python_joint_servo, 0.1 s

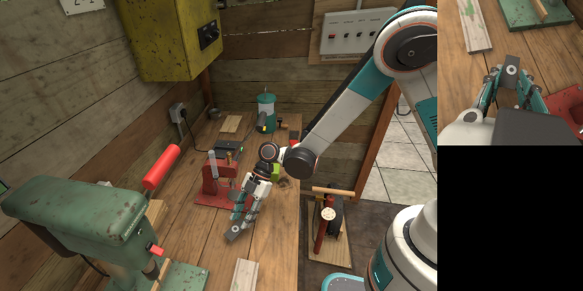R joints 14 34 155 41 80 -80, 597 24 61, 32 59 -74, 88 -48 0, 39. Torso joints 106. Camera 456 465 728, 31 -74 -59, -95 -30 -13
arm.servo_j([0.252, 0.601, 2.701, 0.722, 1.404, -1.389])
arm.gripper.move(0.039)
torso.move(0.106)

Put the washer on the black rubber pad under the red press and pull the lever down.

arm.servo_j([0.263, 0.593, 2.702, 0.722, 1.406, -1.390])
arm.gripper.move(0.033)
